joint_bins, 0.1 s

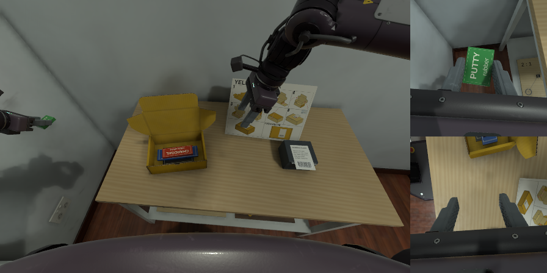R joints 118 42 -108 106 -71 26 68, 477 -113 321, 0 26 -97, 100 -1 0, 59. L joints 64 83 -75 64 -41 19 62, 557 635 197, 63 -9 -77, -25 -96 -9, 40. Torso joints 778. Base. Head 0 54. Camera 129 3 699, 58 0 -82, 0 -100 0

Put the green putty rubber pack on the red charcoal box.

128 128 128 128 128 128 128 138 128 129 129 137 122 127 122 66 128 128 128 128 128 128
